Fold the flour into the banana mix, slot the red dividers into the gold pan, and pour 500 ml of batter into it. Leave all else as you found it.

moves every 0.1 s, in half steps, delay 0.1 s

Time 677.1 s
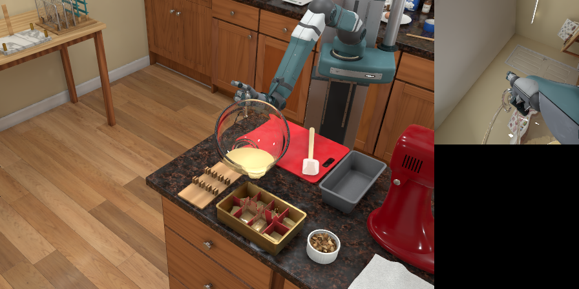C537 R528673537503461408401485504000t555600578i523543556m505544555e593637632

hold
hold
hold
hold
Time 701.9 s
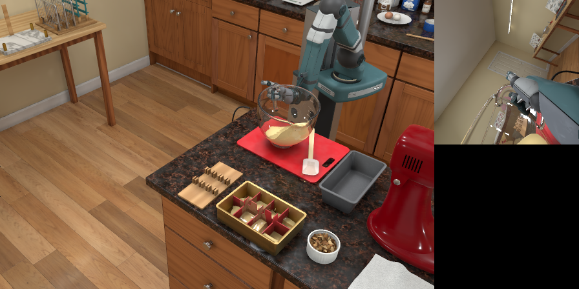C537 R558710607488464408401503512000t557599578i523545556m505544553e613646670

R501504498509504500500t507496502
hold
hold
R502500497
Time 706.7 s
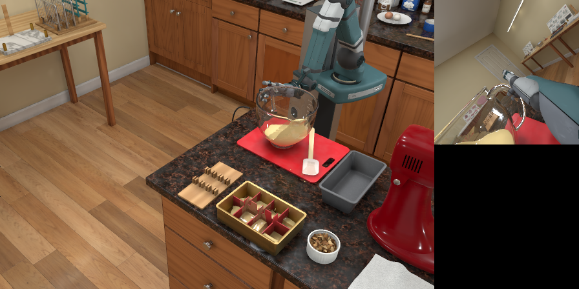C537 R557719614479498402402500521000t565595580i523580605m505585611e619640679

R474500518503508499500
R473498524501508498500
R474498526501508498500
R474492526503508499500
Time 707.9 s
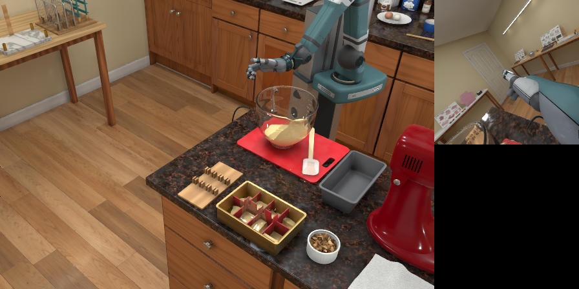C537 R545696624470524408405500531000t565595580i523580605m505585611e646630703

R496454503516498495500
R496472503511500497500
R497486501
hold
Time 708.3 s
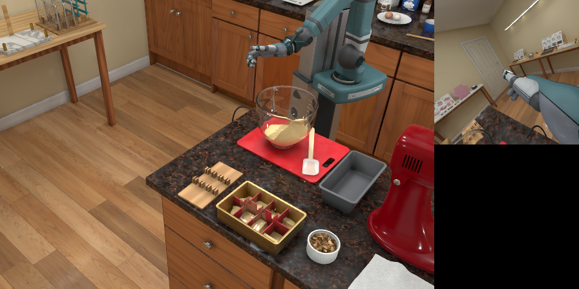C537 R544688625471534410405500530000t565595580i523580605m505585611e651630706

R500500500
hold
hold
hold
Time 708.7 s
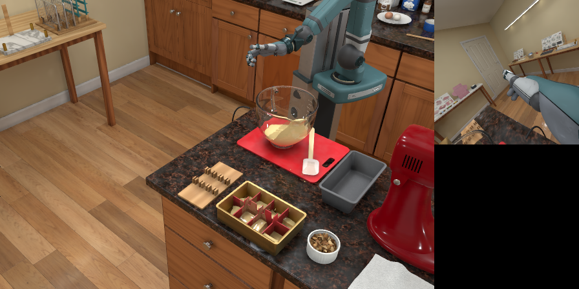C537 R544688625472535411405500530000t565595580i523580605m505585611e651630707

hold
hold
hold
hold
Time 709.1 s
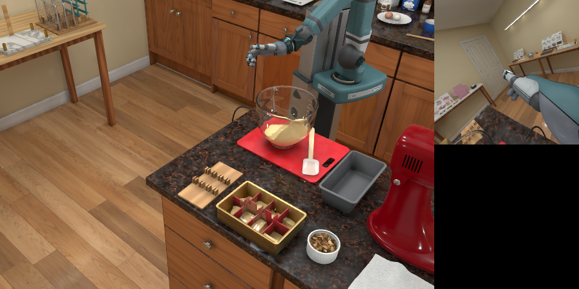C537 R544688625472535411405500530000t565595580i523580605m505585611e651630707

hold
hold
hold
hold
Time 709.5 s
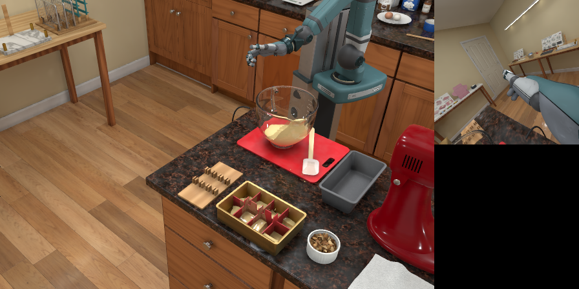C537 R544688625472535411405500530000t565595580i523580605m505585611e651630707

hold
hold
hold
hold
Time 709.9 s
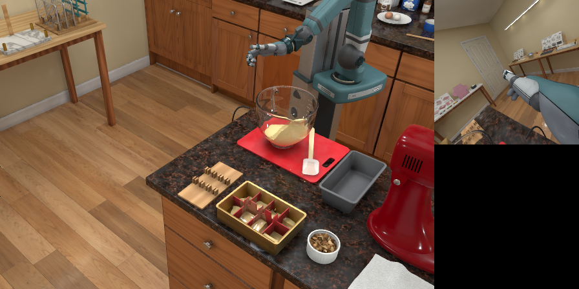C537 R544688625472535411405500530000t565595580i523580605m505585611e651630707

done
